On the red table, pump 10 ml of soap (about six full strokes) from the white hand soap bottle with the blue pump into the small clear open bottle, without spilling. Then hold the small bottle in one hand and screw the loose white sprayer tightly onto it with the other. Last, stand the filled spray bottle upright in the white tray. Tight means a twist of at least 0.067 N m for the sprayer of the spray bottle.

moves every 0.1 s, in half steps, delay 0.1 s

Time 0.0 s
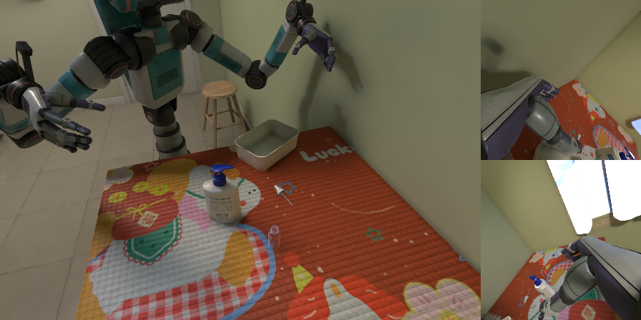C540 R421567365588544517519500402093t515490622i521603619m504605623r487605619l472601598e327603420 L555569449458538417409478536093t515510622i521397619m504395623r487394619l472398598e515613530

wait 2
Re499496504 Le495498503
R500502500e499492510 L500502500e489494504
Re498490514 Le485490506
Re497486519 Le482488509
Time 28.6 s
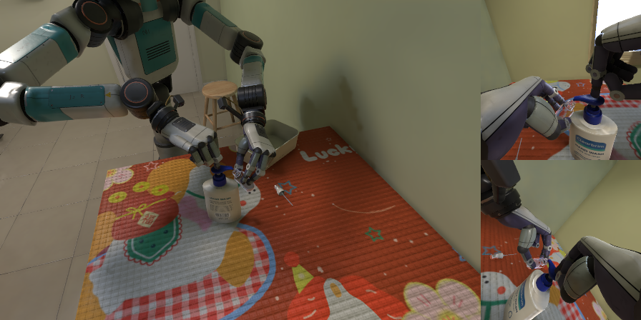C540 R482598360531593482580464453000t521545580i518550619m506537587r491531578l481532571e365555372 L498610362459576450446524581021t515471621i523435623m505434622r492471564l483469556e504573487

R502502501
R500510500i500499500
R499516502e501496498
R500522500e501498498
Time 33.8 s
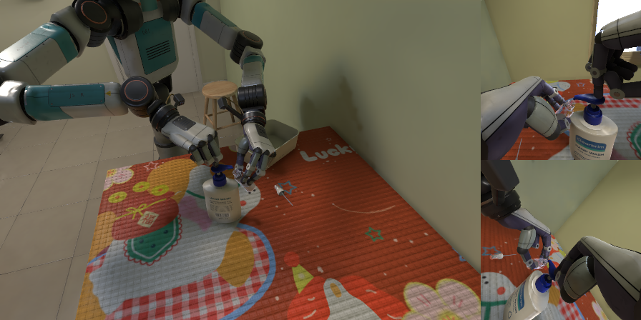C540 R483598360531593481580464453000t521545580i519544617m506537587r491531578l481532571e366555372 L498610362459576450446524581021t514471621i523435623m505434622r492471564l483469556e504572487

R500524500i499505502
R500526500i499506502
R500528500i499506502
R500530500i499506502
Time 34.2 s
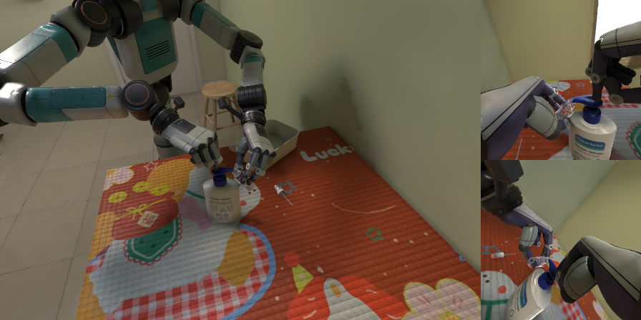C540 R482600360532593481580463453000t521545580i518546618m506537587r491531578l481532571e365556372 L498610362459576450446524581021t514471621i523435623m505434622r492471564l483469556e504572487

R500530500i499507502
R500526500i499507502
R501510498i499508502
R501490498
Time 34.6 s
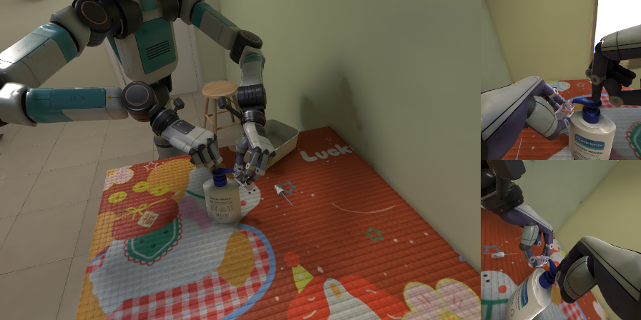C540 R482600360532593481580463453000t521545580i518549619m506537587r491531578l481532571e365556372 L498610362459576450446524581021t514471621i523435623m505434622r492471564l483469556e504572487

R503468500
R503454500i499504501
R501440498i499503501
R499434502i500500501
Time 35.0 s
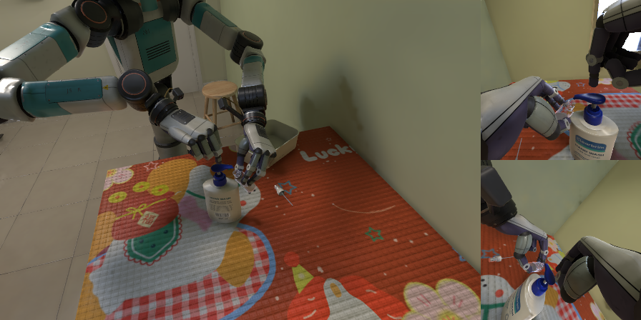C540 R483591360531593482580464453000t521545580i517555620m506537587r491531578l481532571e365553371 L498610362459576450446524581021t514471621i523435623m505434622r492471564l483469556e504572487

R499454502i500499500
Ri500497500
R500498500i501495499 Lt504474489i498516495
hold
